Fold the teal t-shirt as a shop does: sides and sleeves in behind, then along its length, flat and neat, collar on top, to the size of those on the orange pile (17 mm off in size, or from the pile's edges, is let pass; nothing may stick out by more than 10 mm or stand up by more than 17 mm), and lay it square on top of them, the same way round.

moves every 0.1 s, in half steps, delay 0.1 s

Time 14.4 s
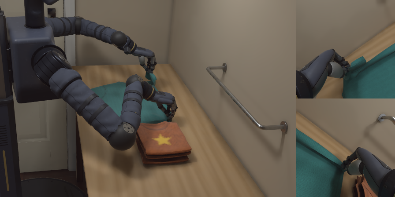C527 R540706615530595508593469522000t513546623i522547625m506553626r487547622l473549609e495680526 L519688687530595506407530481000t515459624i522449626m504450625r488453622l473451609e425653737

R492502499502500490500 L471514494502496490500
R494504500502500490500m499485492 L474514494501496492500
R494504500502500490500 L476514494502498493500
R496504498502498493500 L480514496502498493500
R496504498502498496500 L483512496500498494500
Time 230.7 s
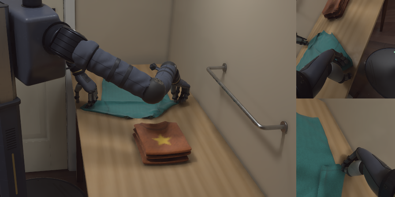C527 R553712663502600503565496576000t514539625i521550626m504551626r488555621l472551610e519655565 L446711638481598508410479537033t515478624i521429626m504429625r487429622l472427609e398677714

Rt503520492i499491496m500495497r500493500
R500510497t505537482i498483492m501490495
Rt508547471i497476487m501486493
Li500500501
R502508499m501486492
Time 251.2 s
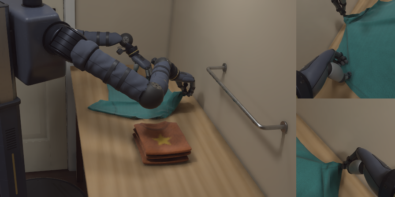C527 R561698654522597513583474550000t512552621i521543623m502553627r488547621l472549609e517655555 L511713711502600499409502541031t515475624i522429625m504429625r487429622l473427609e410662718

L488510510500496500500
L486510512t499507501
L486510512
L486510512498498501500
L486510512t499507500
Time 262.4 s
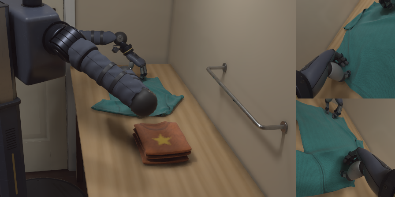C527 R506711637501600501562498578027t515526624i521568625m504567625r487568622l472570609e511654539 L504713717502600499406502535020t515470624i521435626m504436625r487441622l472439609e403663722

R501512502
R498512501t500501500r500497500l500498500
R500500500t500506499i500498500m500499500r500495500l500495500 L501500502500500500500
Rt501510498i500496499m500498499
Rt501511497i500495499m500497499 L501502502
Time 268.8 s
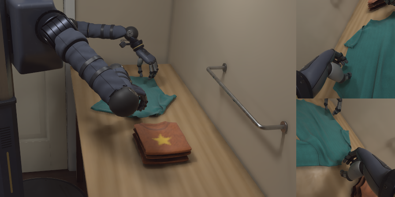C527 R502699614501600501575498566026t515526624i521567625m504568625r487568622l472570609e495643517 L515700700502600498414502551033t515477624i521429626m504429625r487429622l472427609e416653723

R500474500e500470500 L500474500e500470497
L500490500
hold
R500500500
hold
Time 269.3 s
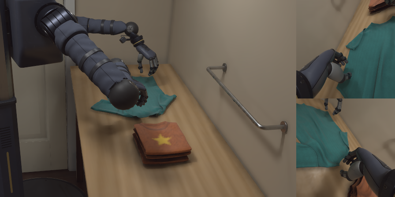C527 R502695614501600501575498566026t515526624i521567625m504568625r487568622l472570609e495637517 L515695700502600498414502551033t515477624i521429626m504429625r487429622l472427609e416646723

hold
R489498509500502500500t500497500i500503500m500503500r500503500l500503500 L499500508500498500500
R477500520498504501500 L500500516500496500500
R468500527498506501500i500503500 L501502520500494500500
R465500530498506501500 L501502523500492500500
R461502531498506504500 L500504524500490500500
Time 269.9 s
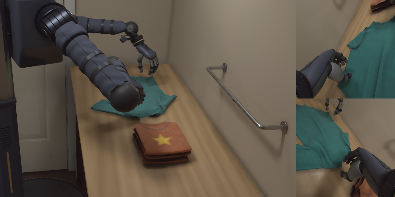C527 R498695617501600500577499564032t515524624i521570625m504570625r487571622l472572609e495642522 L515696702502600498413502548033t515477624i521429626m504429625r487429622l472427609e416646723

R458504531498508504500 L500504524501490502500
R455506531497508503500 L501506526501490502500
R454508532497508503500 L502508527500490500500
R452510530498510504500 L501510526500490500500
R450510527498510504500e486542554 L500512524500490500500
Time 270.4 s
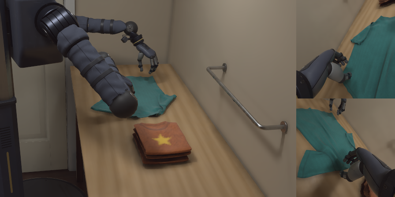C527 R486696626498600498581503559032t515523624i521570625m504571625r487571622l472572609e494655535 L516697709501600499408501540033t515477624i521429626m504429625r487429622l472427609e415646724

R449512523497510503500 L501514523501490502500
R450512522498508501500 L501516523501490502500
R450516519498508504500 L501516520502490499500
R453518516498510504500 L500516518502488499500
R455518512497508503500 L500516516500490500500
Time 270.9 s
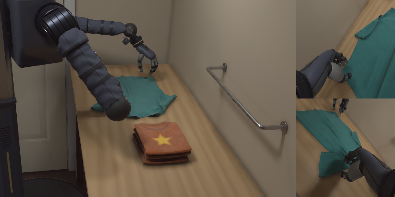C527 R473700632494600497586506551032t515523624i521570625m504571625r487571622l472572609e488666548 L516701716501600499405501531033t515477624i521429626m504429625r487429622l472427609e414647724

R457516511497508503500 L502516514501490502500
R461518507497508503500 L500518513501492502500
R464518504500506503500 L501516510500492500500
R469516503500504503500e483512514 L501514510500492500500
R473512502498504501500 L501512507
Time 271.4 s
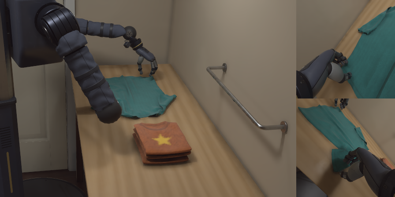C527 R461705634491600496589509545032t515523624i521570625m504571625r487571622l472572609e480673555 L516706719500600500403500523033t515477624i521429626m504429625r487429622l472427609e414648723

R486506502 L500508503500498500500
R494502500500502500500 L500502500
hold
hold
L500500500
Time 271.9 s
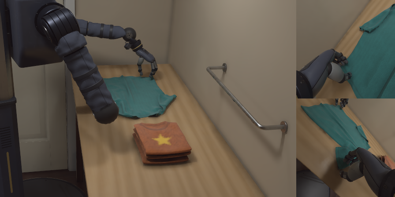C527 R458706635491599496590510542032t515523624i521570625m504571625r487571622l472572609e478675557 L516707720500600500402500521033t515477624i521429626m504429625r487429622l472427609e414649722

hold
hold
hold
R502498499
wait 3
R498502501
R498506501 L500504500
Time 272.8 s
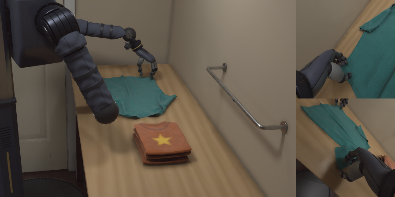C527 R458706635491599496590510542032t515523624i521570625m504571625r487571622l472572609e478674557 L516707720500600500402500521033t515477624i521429626m504429625r487429622l472427609e415649722

R498508501 L500506500
R498510501 L500508500
R498510501 L500510500
R498510501 L500510500
R498510501 L500510500
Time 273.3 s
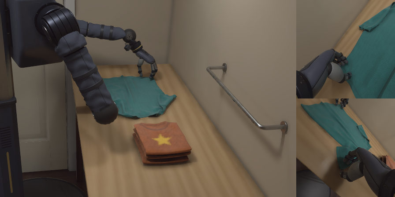C527 R458708635491599496590510542032t515523624i521570625m504571625r487571622l472572609e478675557 L516709720500600500402500521033t515477624i521429626m504429625r487429622l472427609e415649722

R498512501 L500510500
R498512501 L500510500
R498510501 L500508500
R498510501 L500508500
R498510501 L500508500
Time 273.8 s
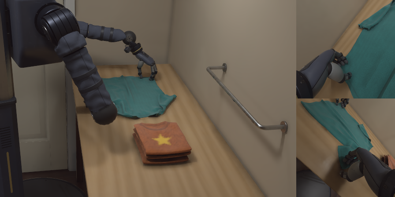C527 R457711636491599496590510542032t515523624i521570625m504571625r487571622l472572609e477675557 L516712720500600500402500521033t515477624i521429626m504429625r487429622l472427609e415650721

R498508501 L500506500
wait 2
Rm500500501
hold
L500502500
hold
Ri500501501
hold
Ri501501501m500501500
hold
L500504500
R500502500
Ri500502500
Rm499501501 L500506500
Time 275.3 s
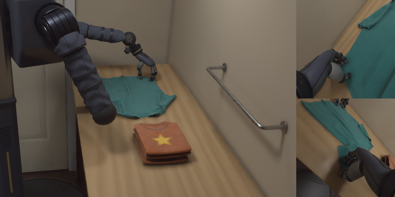C527 R457712636491600496590510542032t515523624i521570626m504570625r487571622l472572609e476675556 L516713720500600500402500521033t515477624i521429626m504429625r487429622l472427609e416651720

R499502498 L501506502
R495502497 L503506503
R493502495 L505504503i501500499
R492502497 L505504503
R493502495m501500500 L507506505
R493502495 L507504505m501500500
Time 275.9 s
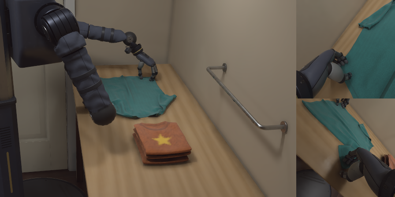C527 R456712635491600496590510542033t515523624i521571626m503571626r487571622l472572609e476676556 L517713721500600500402500521034t516478625i521430625m504429625r487429622l472427609e417650720

R493504495 L505504503t499498499i499500500
R493502495m500500499 L505504503i499500501
R492502497i500499499 L507504505
R492502497 L507504505
R493502495i500499500 L505504503
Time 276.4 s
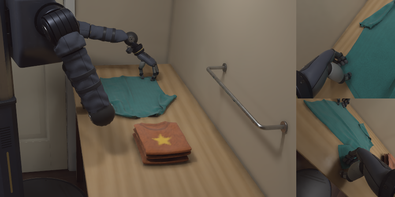C527 R454712634491600496590510542033t515523624i521571625m504571625r487571622l472572609e475676556 L518713722500600500402500521033t515477624i521430625m505429625r487429622l472427609e418650719

R493502495m500499500 L505504503m499500500
R495502497 L507504505t499500501
R495502497i499499500m500499501 L507506505i500499500m499499501
R492502497 L505506506i500498500
R492502497 L504506505
